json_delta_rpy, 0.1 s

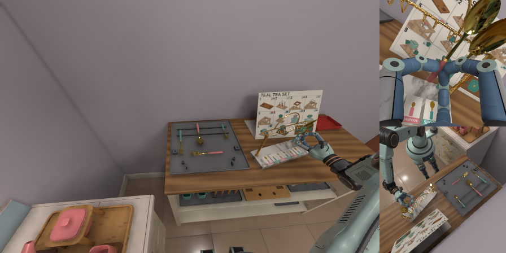R 499 -419 142, 98 18 -9, 18 -98 3, 5, tips 0 -14 132, 7 5 131, -5 5 132. Base. Head -3 44. Camera 55 205 673, 72 -4 -69, -6 -100 0

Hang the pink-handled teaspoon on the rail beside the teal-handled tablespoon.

{"arm": {"position": {"x": 6.3, "y": 2.5, "z": 0.5}, "rotation": {"roll": 0.0, "pitch": 0.0, "yaw": 1.0}, "grip": 0.00}}
